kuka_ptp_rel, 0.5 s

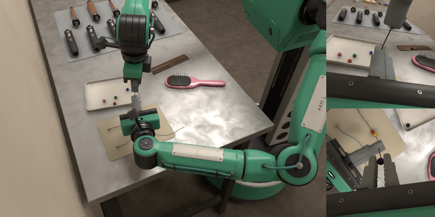R joints 93 -5 -88 66 -93 96 -88, 624 129 177, 6 -9 -99, -36 -93 7, 11. L joints 46 39 -51 78 143 -67 92, 631 127 113, -9 -99 -6, -100 9 1, 0. Torso joints 643. Base. Camera 716 741 789, -18 -62 -76, -95 31 -3

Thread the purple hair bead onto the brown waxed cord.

R: PTP_REL {A1 -1.31, A2 -0.08, A3 -0.99, A4 -0.57, A5 -0.87, A6 -1.36, A7 -0.43}
R: GRIP(8.3)
L: GRIP(0.3)
